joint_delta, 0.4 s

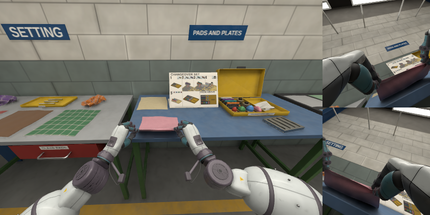R joints 75 57 -68 131 -49 -49 107, 705 -85 924, 83 38 -40, 41 7 91, 0, tips 18 47 153, 30 59 154, 5 63 156. L joints 38 41 -21 132 -30 -24 71, 699 136 925, 85 -36 -39, -40 6 -92, 0, tips 18 -46 152, 30 -54 152, 7 -58 153. Torso joints 324. Base. Camera 257 0 1301, 88 0 -48, 0 -100 0

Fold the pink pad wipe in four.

R614511495524776489389500t506527490i499484493m502488494 L661600410525721345470500t506477491i499512494m500507496 B500500500
